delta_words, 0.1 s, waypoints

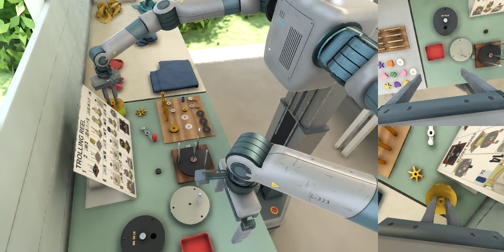R -357 799 868, 0 100 0, -81 0 -59, 26. L 122 608 243, 0 100 0, -23 0 97, 128. Base. Camera 874, 2 74 67, 100 -3 0

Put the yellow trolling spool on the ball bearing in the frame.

R down 2 tipaway 0 close 26 L left 1 tipaway 0 B500500500
